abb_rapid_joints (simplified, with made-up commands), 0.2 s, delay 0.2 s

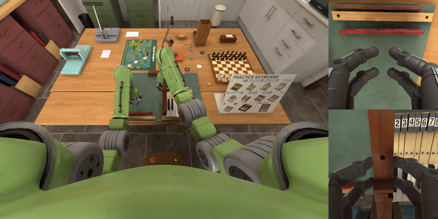R joints -21 20 51 35 131 134 -118, 579 -2 949, 0 1 -100, -1 -100 -1, 24, tips 18 -20 146, 18 20 146, -18 20 146, -18 -20 146. L joints 0 -23 80 52 54 -140 -37, 480 198 928, 1 1 -100, 1 100 1, 14, tips 19 15 147, 18 -15 147, -18 -15 146, -18 15 146. Torso joints 745. Base. Head 0 63. Camera 97 0 1571, 45 0 -89, 0 -100 0
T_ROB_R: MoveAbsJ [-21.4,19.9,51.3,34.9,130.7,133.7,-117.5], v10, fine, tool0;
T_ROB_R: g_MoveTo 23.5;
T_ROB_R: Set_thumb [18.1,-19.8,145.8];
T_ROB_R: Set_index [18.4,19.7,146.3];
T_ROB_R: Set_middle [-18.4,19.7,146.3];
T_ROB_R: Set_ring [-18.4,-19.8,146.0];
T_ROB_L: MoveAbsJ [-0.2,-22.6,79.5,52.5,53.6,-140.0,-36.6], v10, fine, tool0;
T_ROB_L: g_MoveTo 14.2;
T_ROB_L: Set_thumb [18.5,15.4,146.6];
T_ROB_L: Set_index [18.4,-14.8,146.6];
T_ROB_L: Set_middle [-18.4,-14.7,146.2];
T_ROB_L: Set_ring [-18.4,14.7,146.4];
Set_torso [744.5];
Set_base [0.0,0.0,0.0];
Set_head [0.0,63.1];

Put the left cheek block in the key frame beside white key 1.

T_ROB_R: MoveAbsJ [-21.9,19.9,49.3,35.6,131.9,131.8,-115.8], v40, fine, tool0;
T_ROB_R: g_MoveTo 8.9;
T_ROB_R: Set_thumb [18.1,0.9,136.6];
T_ROB_R: Set_index [18.4,-13.0,129.6];
T_ROB_R: Set_middle [-18.4,-13.0,129.6];
T_ROB_R: Set_ring [-18.4,12.2,130.0];
T_ROB_L: MoveAbsJ [-0.2,-22.7,79.5,52.5,53.6,-140.0,-36.6], v10, fine, tool0;
T_ROB_L: g_MoveTo 13.8;
T_ROB_L: Set_thumb [18.5,15.0,146.8];
T_ROB_L: Set_index [18.4,-14.7,146.7];
T_ROB_L: Set_middle [-18.4,-14.4,146.1];
T_ROB_L: Set_ring [-18.4,15.2,146.7];
Set_base [-0.1,0.0,0.0];
Set_head [0.0,62.9];
